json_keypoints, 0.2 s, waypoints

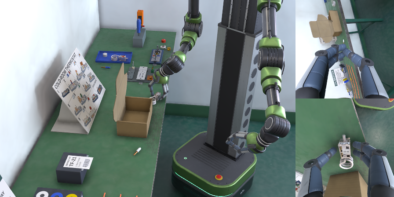R 363 -215 825, 16 -7 -98, -21 97 -10, 40, tips 0 -29 146, 12 28 147, -12 28 146. L 615 420 978, 8 -90 -43, 10 43 -90, 0, tips 0 3 144, 12 -5 146, -12 -5 146. Base. Camera 1848 1057 2068, -62 -56 -54, -67 74 0
{"right": {"points": [344.2, -207.0, 942.9, 369.5, -244.5, 827.8, 356.9, -186.3, 821.7], "thumb": [0.0, -29.3, 145.8], "index": [11.5, 27.8, 146.6], "middle": [-11.5, 27.8, 146.5]}, "left": {"points": [605.6, 528.3, 1029.5, 616.3, 424.5, 969.3, 614.4, 415.9, 987.2], "thumb": [0.0, 3.1, 144.5], "index": [11.5, -5.0, 146.1], "middle": [-11.5, -5.0, 146.1]}, "base": [0.0, 0.0, 0.000]}

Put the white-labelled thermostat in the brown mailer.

{"right": {"points": [344.0, -206.7, 942.6, 369.2, -243.7, 827.4, 356.8, -186.4, 821.4], "thumb": [0.0, -26.8, 145.8], "index": [11.5, 25.8, 146.6], "middle": [-11.5, 25.8, 146.5]}, "left": {"points": [605.5, 528.4, 1029.6, 616.2, 424.8, 969.1, 614.2, 415.9, 987.5], "thumb": [0.0, 3.0, 144.0], "index": [11.5, -3.2, 146.1], "middle": [-11.5, -3.2, 146.1]}, "base": [0.0, 0.2, 0.000]}
